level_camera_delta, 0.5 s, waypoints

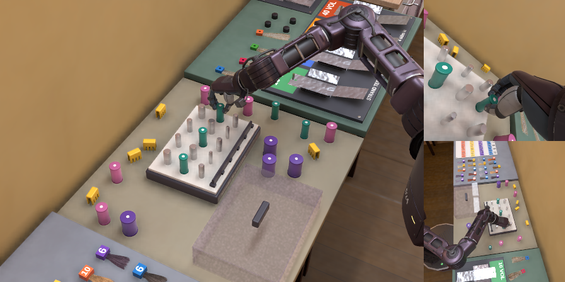R 17 960 1103, -8 99 11, -81 -13 58, 15, tips 13 25 105, 20 52 105, 5 53 106, -9 35 47, -18 35 43. Base. Camera 1049, 0 70 71, 100 1 0

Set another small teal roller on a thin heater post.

R500488500500500500510t500495500i500505500m500505500r500500500l500500500 B500500500
